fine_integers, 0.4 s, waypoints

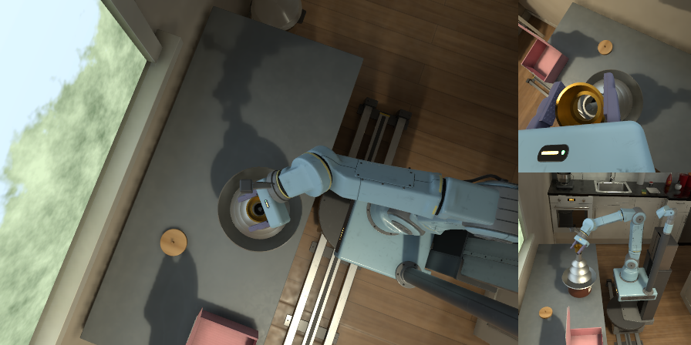R 528 138 1164, 62 53 -59, 65 -76 -1, 58. Base. Camera 492 143 1950, 3 -10 -99, -94 -33 0
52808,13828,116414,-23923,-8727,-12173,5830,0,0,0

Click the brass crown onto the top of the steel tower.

52769,13895,115347,-23919,-8756,-12104,4927,4,18,0
